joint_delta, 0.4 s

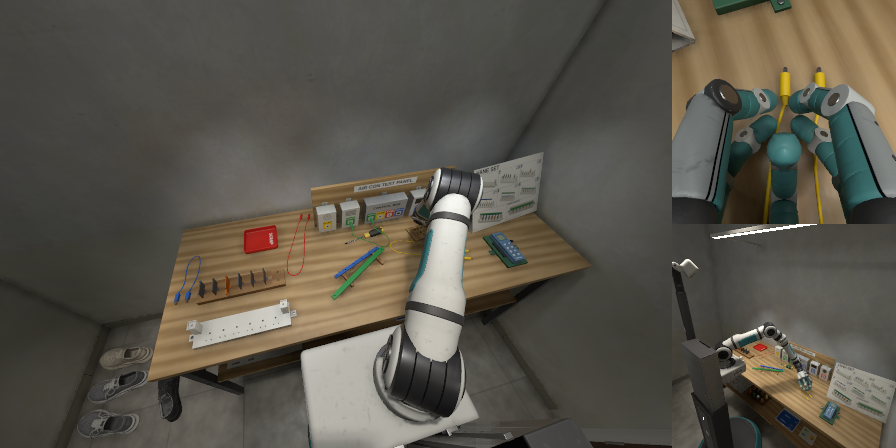R joints 33 62 85 106 -50 100, 482 -496 48, -26 -71 -66, -37 70 -61, 23, tips 0 -23 147, 19 -6 147, 8 12 146, 12 -17 94, -14 -4 147. Torso joints 784. Base. Head -14 49. Camera 19 165 878, 64 -16 -75, -24 -97 0

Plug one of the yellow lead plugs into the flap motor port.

R525549458472511507501t500500500i500500500m500500500r500500500l500500500 B500500500 E500500
